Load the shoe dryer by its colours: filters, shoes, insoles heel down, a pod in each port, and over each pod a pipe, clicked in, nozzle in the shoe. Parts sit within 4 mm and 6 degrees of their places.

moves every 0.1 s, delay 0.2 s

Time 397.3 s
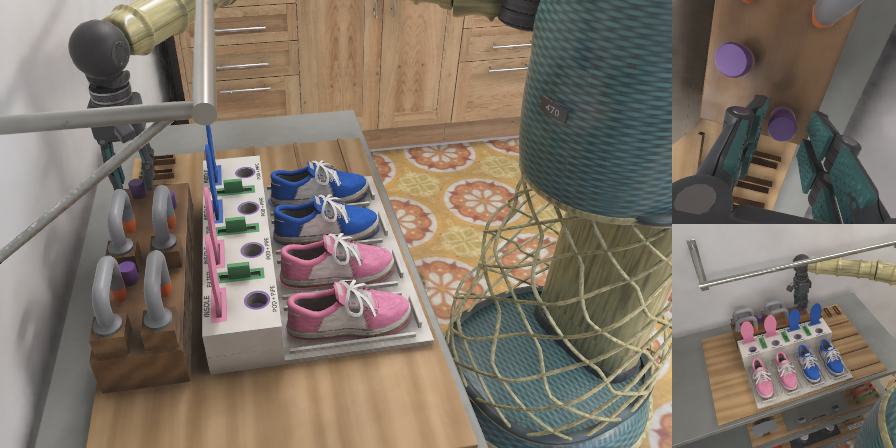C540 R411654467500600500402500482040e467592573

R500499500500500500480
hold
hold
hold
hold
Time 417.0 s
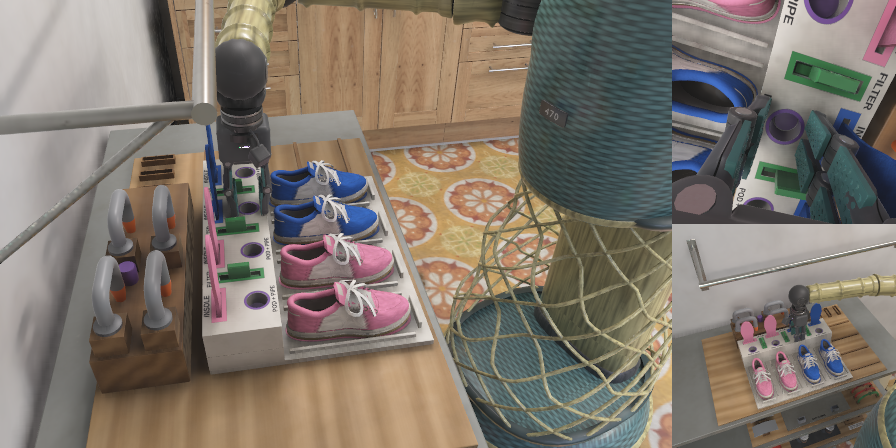C540 R463655453496600499402496482037e467601574

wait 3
Re499510498
Re500518498
R500500499e500524497
Re500519497
hold
hold
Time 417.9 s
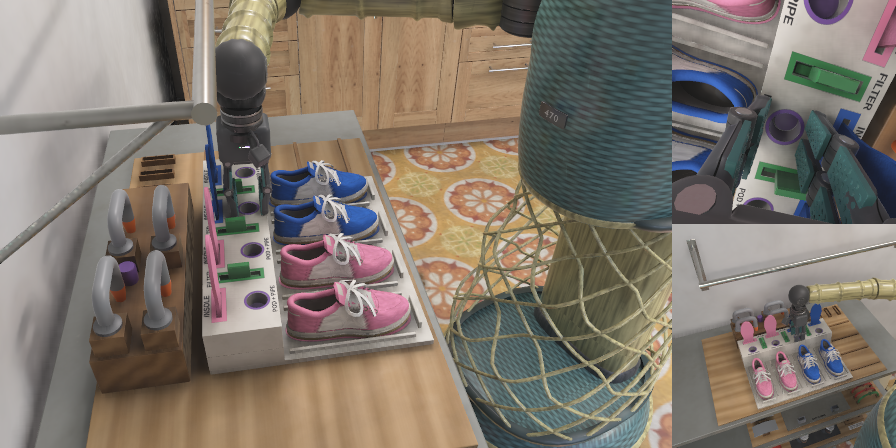C540 R463655453496600500402496482037e467609573

hold
hold
R501489500
R502477497500499500500
R507473483499498499500e496489482
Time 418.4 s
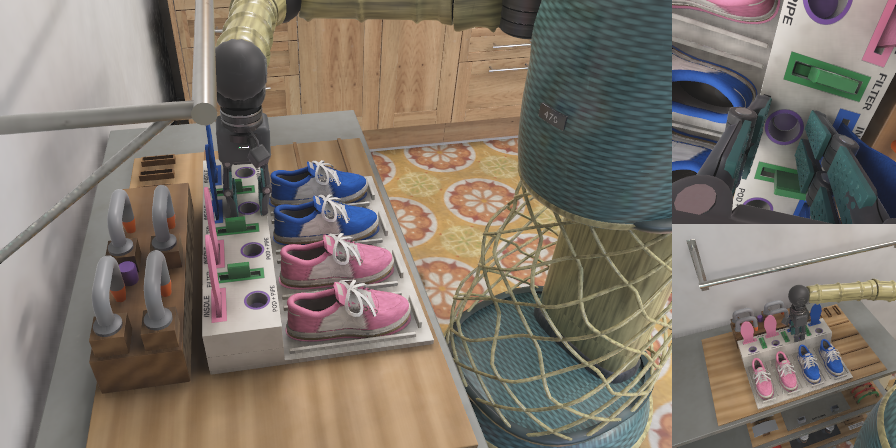C540 R463653453496600500402496482037e467608573

R513478468499497498496e495495469
R515486456499497498500e493496458
R515492450498496498500e495497454
R516499449498496498500e496503452
R514499448497496498500e499501452
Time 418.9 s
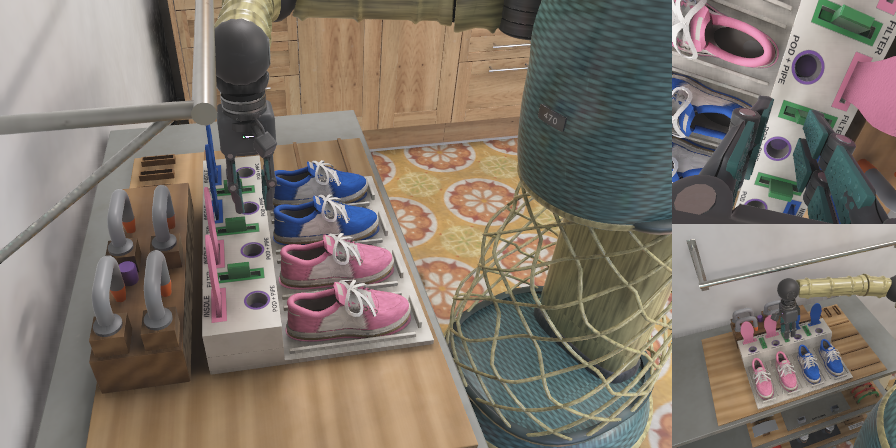C540 R469643436499600498403499477033e465605556

R514504448498496498500e500504453
R512500448497496498500e502501453
R513504448497496497500e504506452
R510502447497496497500e506504452
R508503447497496497500e508504452
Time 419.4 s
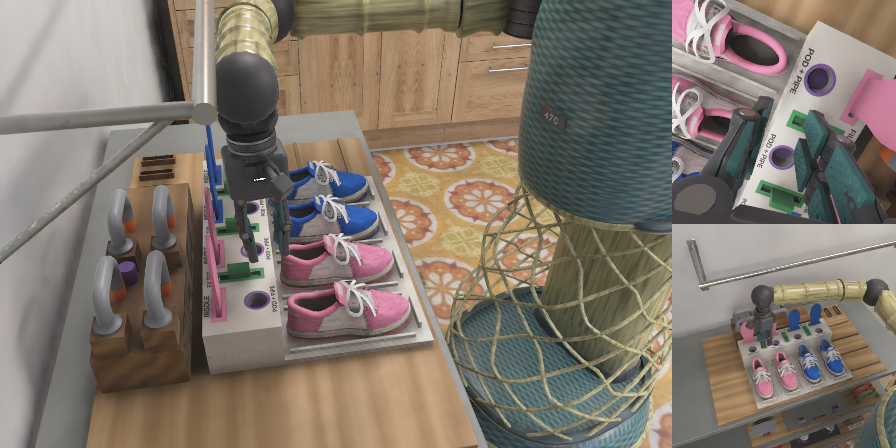C540 R477643408505600494405502470033e466606530

R504502447496496497500e509502456
R493500450495497497500e510502459
R481496455495498496500e511503462
R467488465495500495500e509496471
R458486477495502495500e507495481
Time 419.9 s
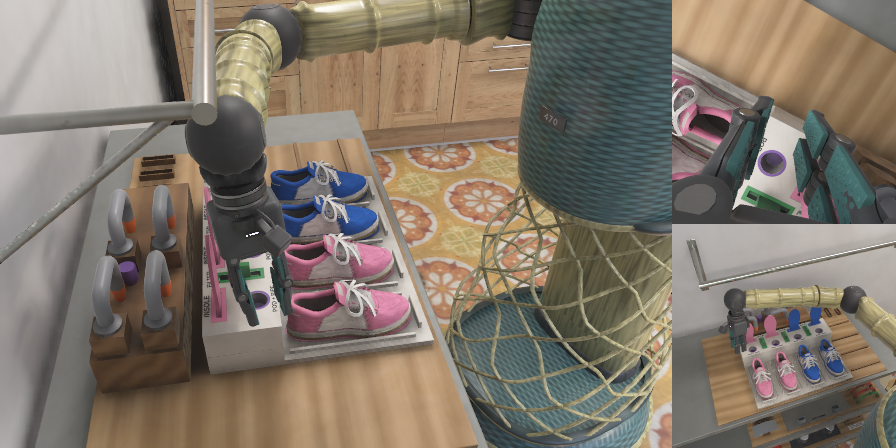C540 R474643378514598488407509463033e471607506

R451481490495503495500e503494488
R450478498496504496500e502488492
R451482507498506497500e501491498
R452482516499508497500e498490504
R457487529502510498500e495491514
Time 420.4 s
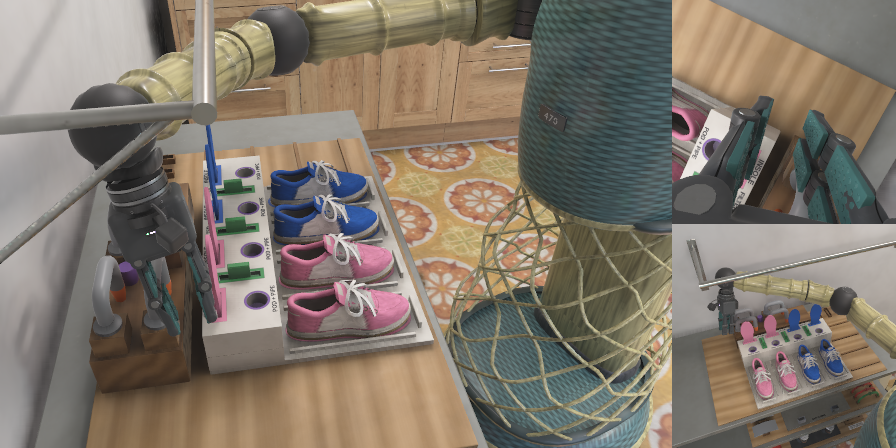C540 R452634375522596482406515468033e474602498

R462491538505511500500e493491523
R466493543507512503500e491491527
R469494543509512506500e492489527
R474499539510511509500e493487524
R477506535511510510500e495492519
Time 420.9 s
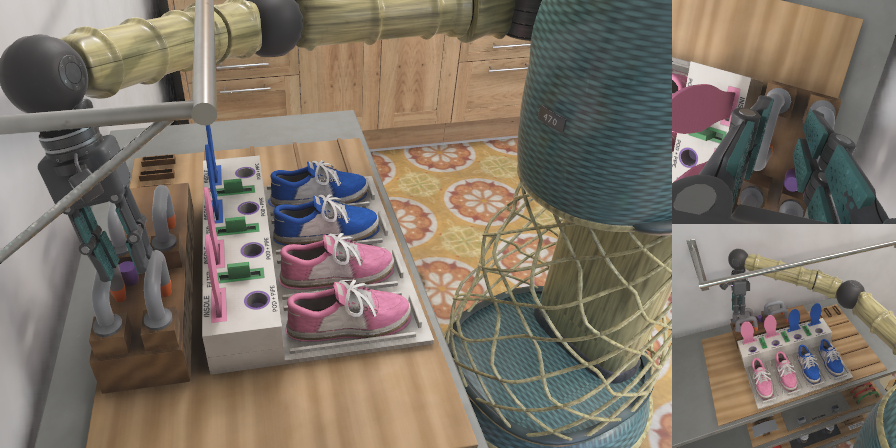C540 R431629394516598487402515489033e470597509

R482508528510508509500
R489509520508506508500
R495504511
hold
hold
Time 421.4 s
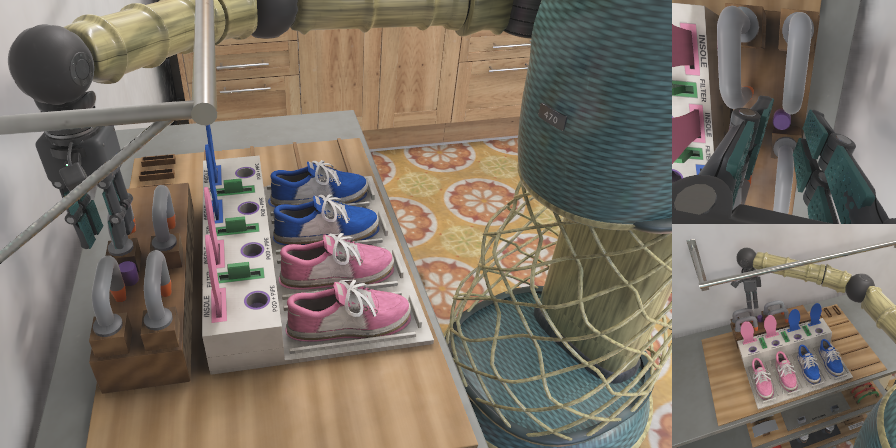C540 R423632407501600500400501504033e468594517

hold
hold
R500509500
R500519500
R499526501500501500500e499516504
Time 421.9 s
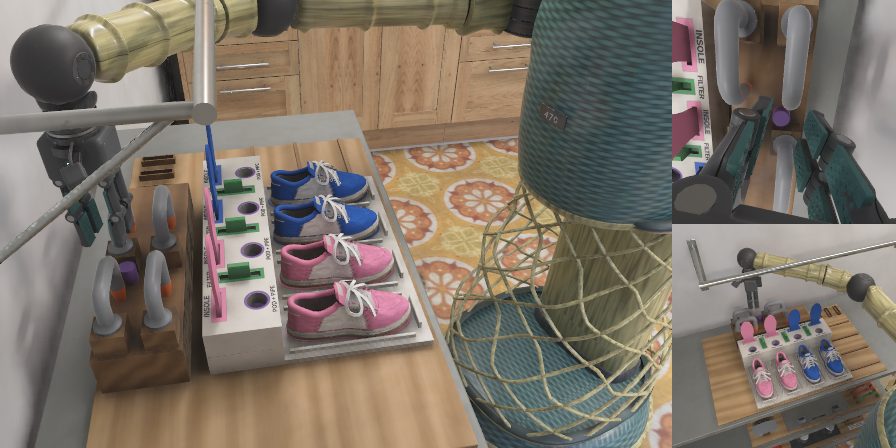C540 R423634407500600500400500503033e468594517

R499526501e499516504
R500527501e499514504
R500526501500500501500e498511503
R501526502e499515503
R500521501
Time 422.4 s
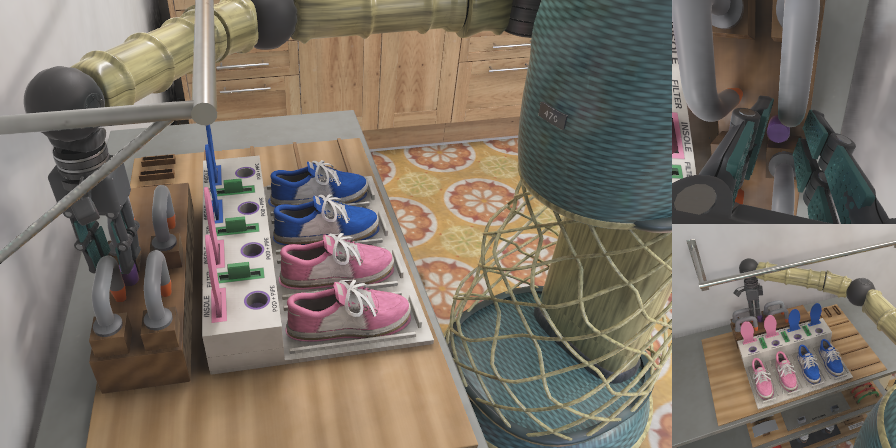C540 R422648408500600500400500504033e468602518

R500511500
hold
hold
R500500500500501500487
hold
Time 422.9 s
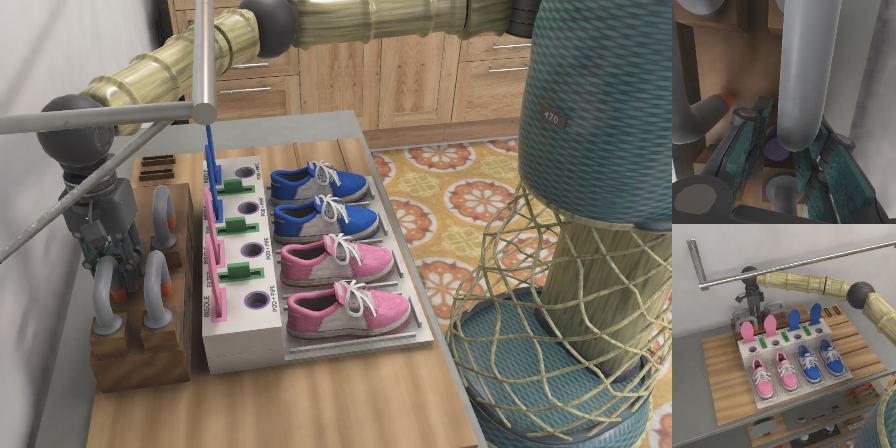C540 R422654408500600500400500504033e468605519

hold
hold
hold
R500500500500500500492
hold
hold
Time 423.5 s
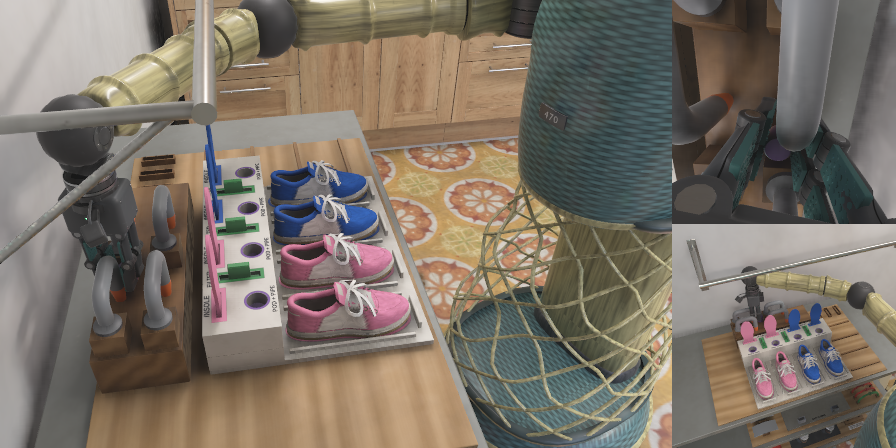C540 R422654408500600500400500505026e468605519

R501488500
R501476500
R501467500e500485496
R500466500e501487497
R500466500e501483497
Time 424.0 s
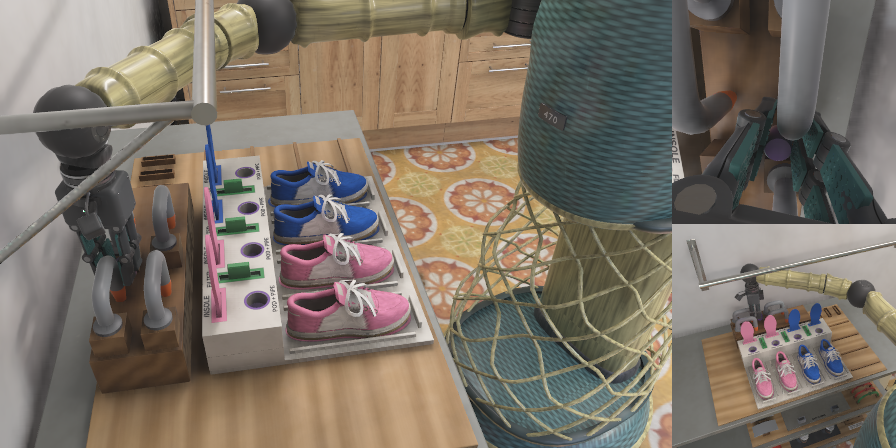C540 R422647408500600500400500505026e468600519

R501468500500500499500e502484499
R506478504496502496500e499496510
R509489510492504491500e496509523
R506490524489504488500e493514536
R502488535488503487500
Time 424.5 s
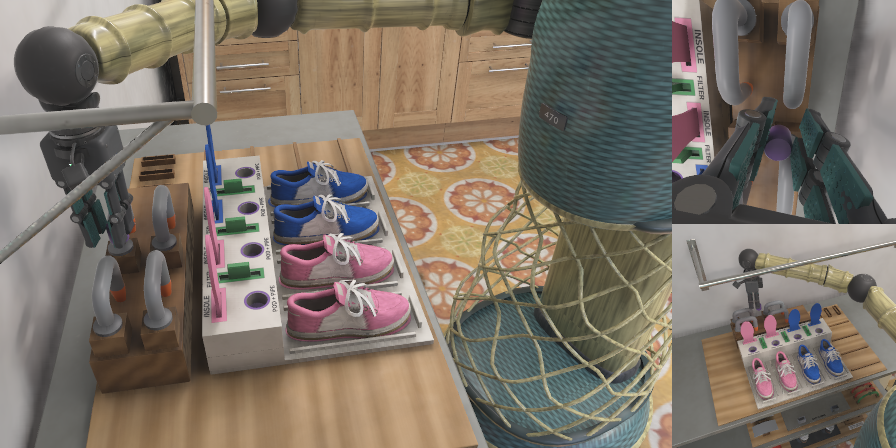C540 R424632409503600496400504507026e467597522

R497489544490502489500
R492493550493500492500e497511549
R490497553496498495500e500510549
R492502555497497497500e501510547
R497505555499497498500e503509547
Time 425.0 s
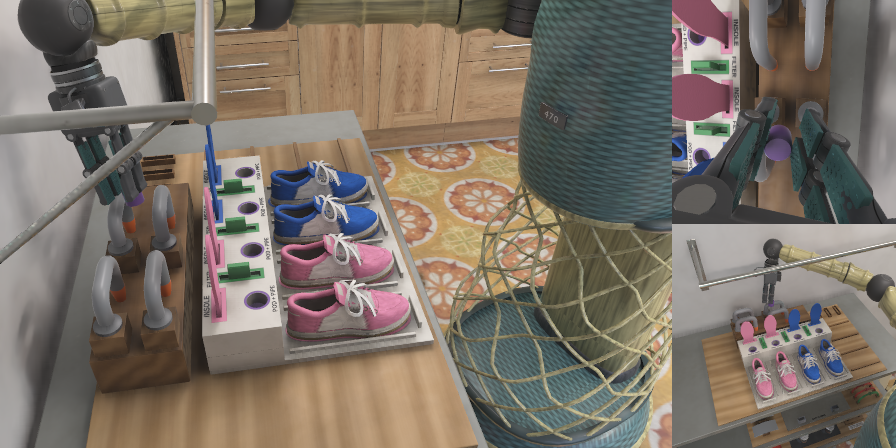C540 R422628431521596479403523508026e465602548

R502508554501496499500e506508548
R505509553501496500500e507508546
R507510552502496500500
R509512553502495502500
R511512553502495503500e514504549
